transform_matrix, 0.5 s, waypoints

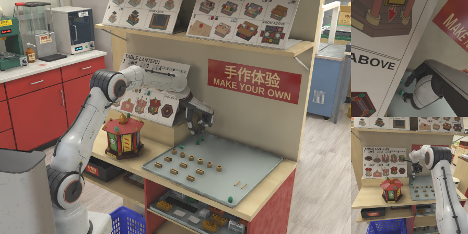R 760 -316 76, -2 1 -100, 63 -78 -2, 6, tips 21 46 176, 30 86 178, 2 62 105, -14 57 94, -30 56 85. Base. Camera -814 -572 831, 90 21 -39, 22 -97 0
matrix: 0.776 0.631 -0.025 0.760 0.631 -0.776 0.011 -0.316 -0.013 -0.024 -1.000 0.076; gripper: 0.006; thumb: 0.021 0.046 0.176; index: 0.030 0.086 0.178; middle: 0.002 0.062 0.105; ring: -0.014 0.057 0.094; little: -0.030 0.056 0.085
base: 0.000 0.000 0.000

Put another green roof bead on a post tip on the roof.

matrix: 0.774 0.634 -0.009 0.763 0.634 -0.774 0.008 -0.319 -0.002 -0.012 -1.000 0.053; index: 0.031 0.087 0.178; middle: 0.000 0.062 0.105; little: -0.030 0.055 0.085
